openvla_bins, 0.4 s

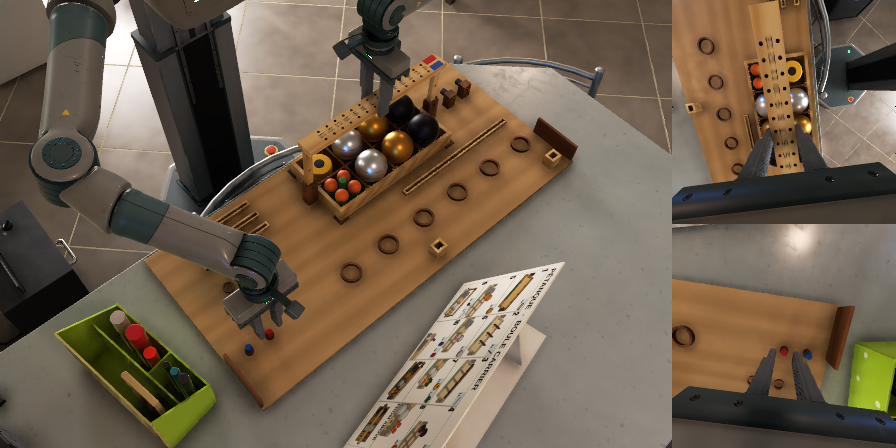R -130 195 1312, 0 52 85, -76 55 -34, 30. L 81 -252 1429, 0 52 85, -65 -65 40, 40. Base. Camera 2181, 0 -53 -85

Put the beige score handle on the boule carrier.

128 128 128 128 128 128 60 129 132 135 128 128 128 58 128 128 128
